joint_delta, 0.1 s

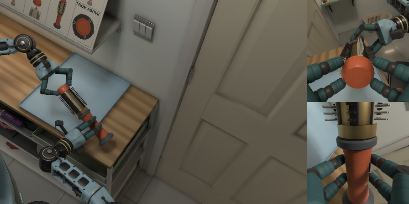R joints 72 8 -99 117 -8 -89 122, 446 129 115, 90 37 -24, 38 -40 83, 34, tips 18 -25 130, 19 25 130, -19 24 130, -19 -24 130. L joints 93 102 -86 122 -37 61 -164, 399 258 197, 29 -81 -51, -96 -22 -18, 39, tips 19 28 112, 19 -28 112, -19 -28 112, -19 28 112. Torso joints 588. Base. Camera 178 -460 1213, 40 42 -81, 84 -53 13

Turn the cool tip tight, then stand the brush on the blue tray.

R500500501501500499501485t500532485i500454472m502455472r502545471 L506505499495505511496499t500501500i500500500m500500500r500501500 B500500500
